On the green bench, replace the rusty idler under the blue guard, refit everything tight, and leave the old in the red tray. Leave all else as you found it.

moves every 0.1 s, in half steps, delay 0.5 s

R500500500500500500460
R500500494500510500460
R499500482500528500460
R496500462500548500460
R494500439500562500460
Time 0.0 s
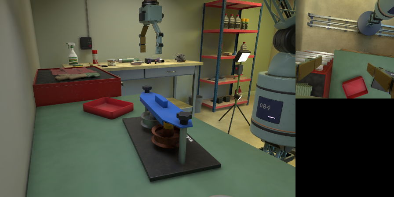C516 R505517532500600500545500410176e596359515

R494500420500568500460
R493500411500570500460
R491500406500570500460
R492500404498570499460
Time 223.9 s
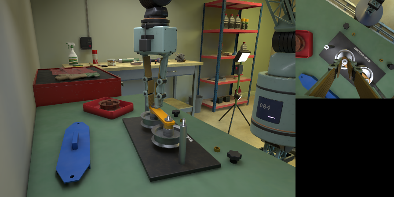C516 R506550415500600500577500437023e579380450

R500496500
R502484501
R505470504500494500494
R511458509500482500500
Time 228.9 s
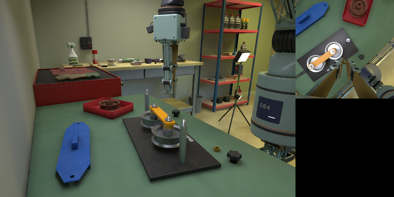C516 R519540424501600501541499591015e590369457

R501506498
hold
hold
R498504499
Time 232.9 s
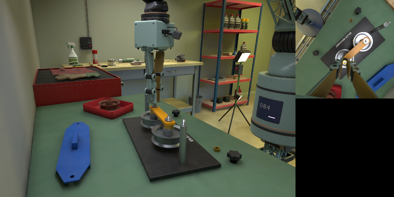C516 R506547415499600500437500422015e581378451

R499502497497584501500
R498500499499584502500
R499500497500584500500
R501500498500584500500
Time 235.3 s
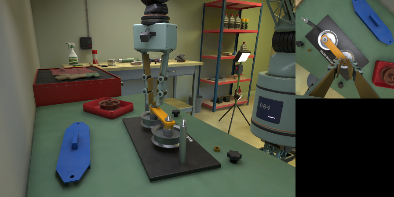C516 R506548414500600500413500549026e580379451

R500500500500416500500
R500502500500416500500
R500502500500414500500
R500500500501416498500
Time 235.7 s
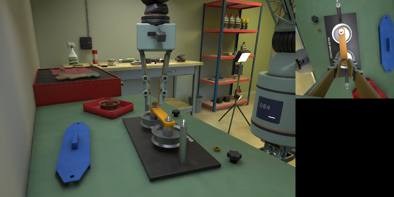C516 R506548414500600500401500489026e580379451

R500500500501416498500
R500500500500416500500
R500500500500416500500
R500498500500414500500
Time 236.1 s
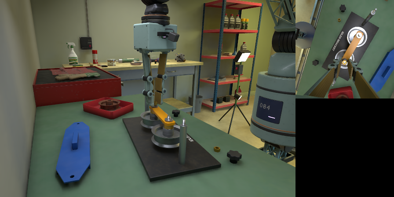C516 R506548414500600500426500433026e580379451

R498500499500414500500
R500500500500416500500
R500500500500416500500
R500500500500416500500
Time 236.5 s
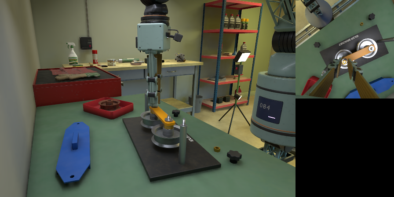C516 R506548414500600500478500402026e580379451

R500500500500416500500
R500500500500416500500
R500500500500414500500
R500500500500414500500
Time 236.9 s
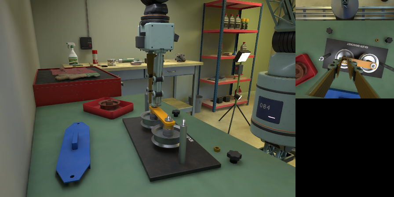C516 R506548414500600500539500408026e580379451

R500500500500416500500
R500500500500416500500
R500500500500416500500
R500500500500416500500
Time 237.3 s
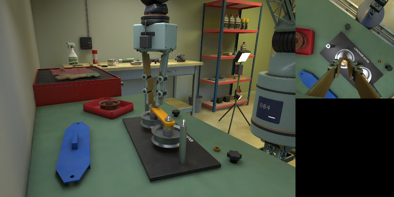C516 R506548414500600500585500447026e580379451

R500500500500416500500
R500500500500416500500
R500500500500416500500
R500500500500414500500
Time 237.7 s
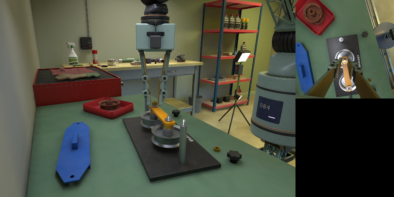C516 R506548414500600500600500507026e580379451

R500500500500418500500
R500500500500444500500
R500500500500476500500
hold
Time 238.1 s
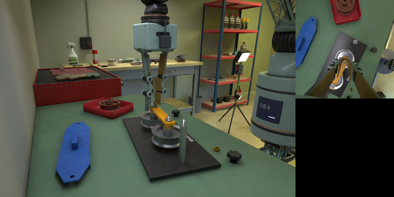C516 R506548414500600500578500563026e580379451

R500500500500500500474
hold
hold
hold
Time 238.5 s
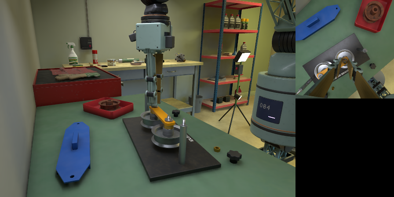C516 R506548414500600500539500592026e580379451

hold
hold
R499500497500504500500
R499500497500528500500
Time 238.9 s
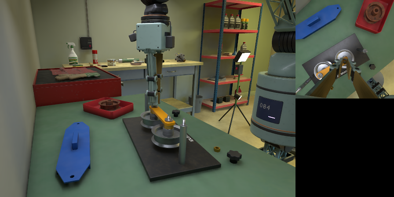C516 R506548415500600500538500592017e580379451

R499500497500560500500
R499500497500580500500
R499500497499586502500
R499500497499588502500
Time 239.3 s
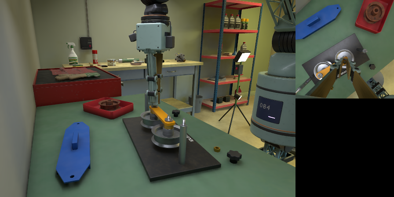C516 R506548415500600500539500592015e580379451

R499500497500588500500
R499500497498586499500
R499500497499586502500
R499500497500586500500
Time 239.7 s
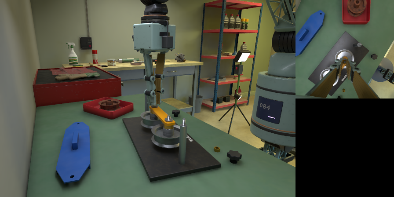C516 R506548415500600500568499573015e580379451

R499500497500586500500
R499500497497586501500
R499500497499586502500
R499500497500588500500
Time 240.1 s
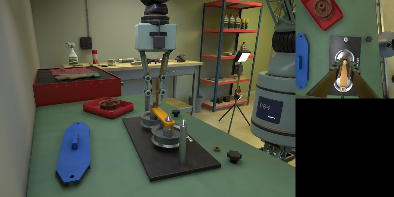C516 R506548415500600500598500520015e580379451

R499500497500586500500
R499500497499586502500
R499500497499586502500
R499500497499586502500
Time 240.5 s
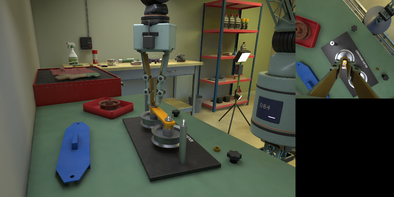C516 R506548415500600500588500452015e580379451

R499500497499586502500
R499500497499586502500
R499500497500586500500
R499500497499586502500
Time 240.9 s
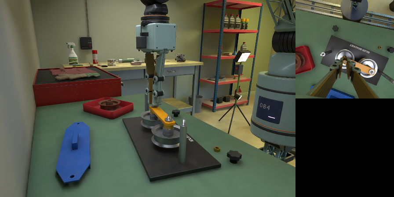C516 R506548415500600501543500410015e580379451

R499500497499586502500
R499500497500586500500
R499500497500586500500
R499500497499586502500
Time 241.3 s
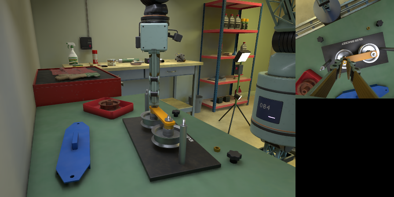C516 R506548415500600500483501401015e580379451

R499500497500586500500
R499500497500586500500
R499500497499586502500
R499500497499586502500
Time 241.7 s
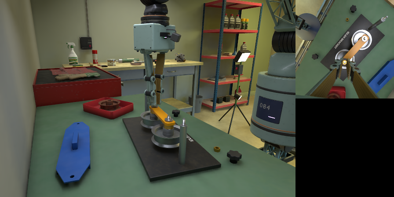C516 R506548415500600500429500430015e580379451

R499500497500586500500
R499500497499586502500
R499500497499586502500
R499500497500586500500
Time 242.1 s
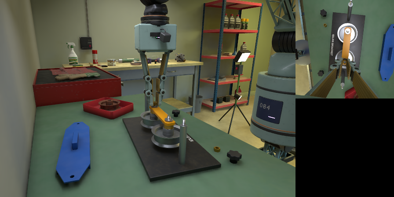C516 R506548415500600501401500484015e580379451

R499500497500580500500
R499500497499552502500
hold
hold
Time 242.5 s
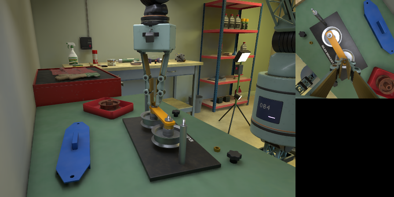C516 R506549415500600500410500544015e580379451

hold
R499500497500500500511
hold
hold
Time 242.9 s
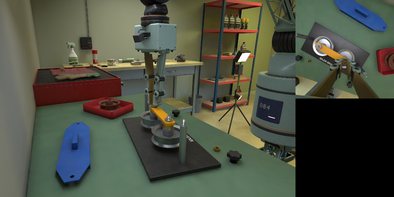C516 R506549415500600500439500579015e580379451

hold
hold
hold
R500500500500482500500
R500500500500450500500
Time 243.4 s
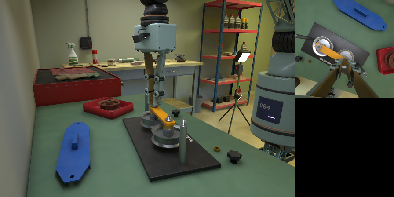C516 R506549414501600500439500579019e580379451

R500500500500424500500
R500500500500414500500
R500500500500414500500
R500500500498416499500
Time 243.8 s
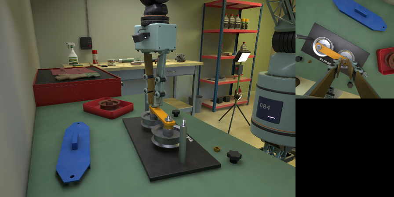C516 R506549414500600500438500579026e580379450

R500500500498416499500
R499500502500416500500
R500500500500416500500
R500500500500416500500
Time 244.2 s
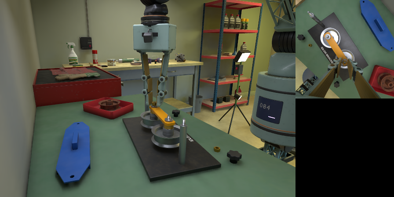C516 R506549414500600501407500536026e580379450

R500500500500414500500
R500500500500414500500
R500500500500416500500
R500500500500416500500
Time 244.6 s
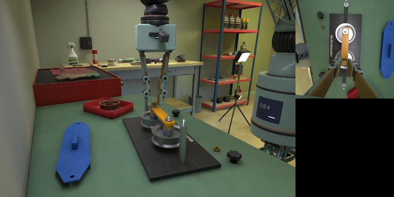C516 R506549414500600500403500475026e580379451

R500500500500416500500
R500500500500414500500
R500500500500416500500
R500500500500416500500
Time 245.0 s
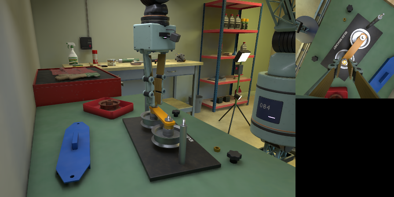C516 R506548414500600500436500423026e580379451

R500500500500416500500
R500500500500416500500
R500500500500416500500
R500500500500416500500
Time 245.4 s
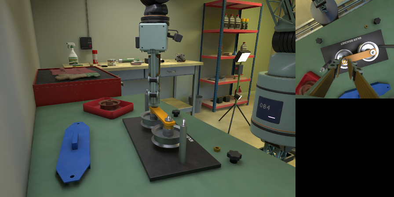C516 R506549414500600500492500400026e580379451

R500500500500414500500
R500500500500414500500
R500500500500416500500
R500500500500416500500
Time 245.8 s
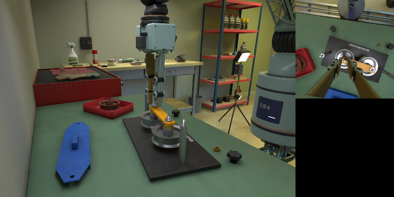C516 R506549414500600500551500414026e580379451

R500500500500416500500
R500500500500414500500
R500500500500414500500
R500500500500416500500
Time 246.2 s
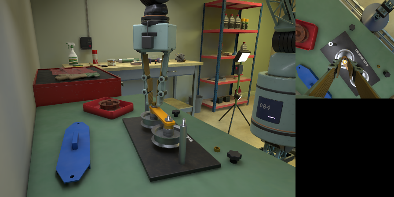C516 R506548414500600500592500460026e580379451

R500500500500416500500
R500500500500416500500
R500500500500416500500
R500500500500416500500
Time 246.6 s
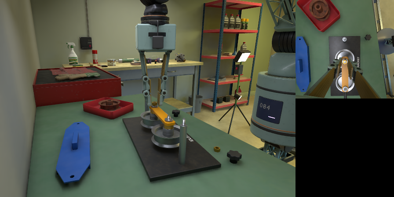C516 R506549414500600500598500521026e580379451

R500500500500440500500
R500500500500472500500
hold
R500500500500502500474
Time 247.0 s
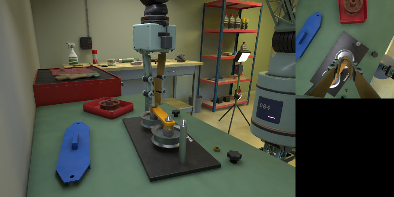C516 R506549414500600500568500573026e580379451

R500500500500502500500
hold
hold
hold
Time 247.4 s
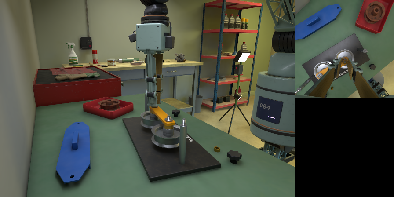C516 R506549414500600500538500593026e580379451

hold
hold
R499500497500524500500
R499500497499558502500
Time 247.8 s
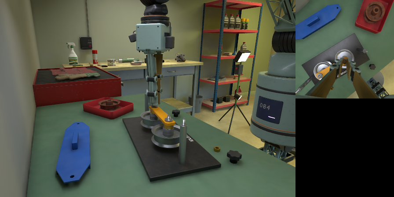C516 R506549415500600500539500592016e580379451

R499500497499580502500
R499500497500586500500
R499500497500586500500
R499500497499586502500
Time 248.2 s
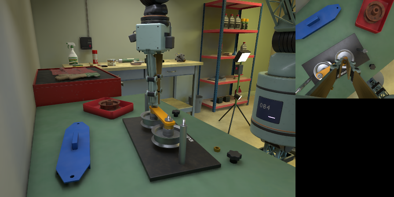C516 R506549415500600500539500592015e580379451

R499500497500586500500
R499500497500586500500
R499500497499586502500
R499500497499586502500
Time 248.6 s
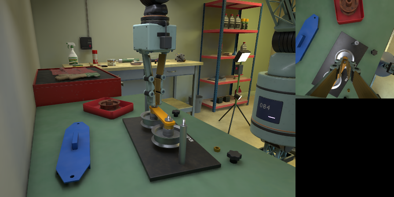C516 R506549415500600500583500556015e580379451

R499500497500586500500
R499500497500586500500
R499500497499588502500
R499500497499588502500
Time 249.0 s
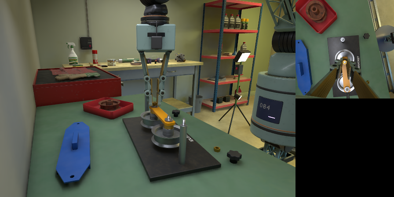C516 R506549415500600500600500498015e580379451

R499500497500586500500
R499500497500586500500
R499500497499586502500
R499500497500586500500
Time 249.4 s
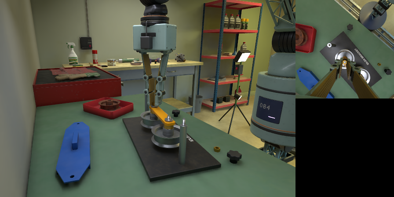C516 R506549415500600500580500441015e580379451

R499500497500586500500
R499500497500586500500
R499500497499586502500
R499500497500586500500
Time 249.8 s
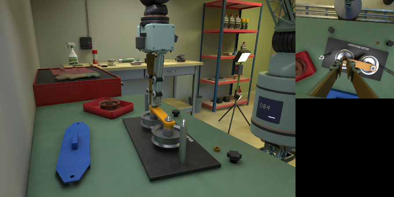C516 R506549415500600500538500408015e580379451

R499500497500586500500
R499500497500586500500
R499500497500586500500
R499500497500586500500
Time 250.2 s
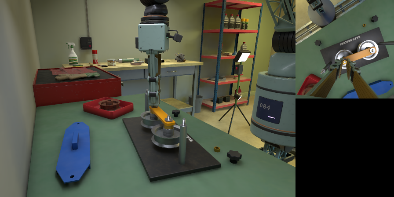C516 R506549415500600500470500405015e580379451

R499500497500586500500
R499500497500588500500
R499500497500586500500
R499500497500586500500
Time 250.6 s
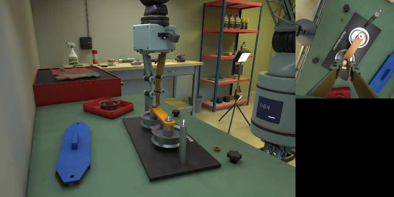C516 R506549415500600500420500440015e580379451

R499500497500586500500
R499500497500586500500
R499500497500586500500
R499500497500582500500
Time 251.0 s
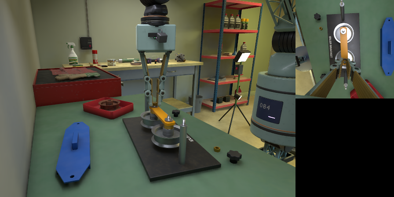C516 R506549415500600500400500498015e580379451

R499500497500556500500
R499500497500524500500
hold
hold
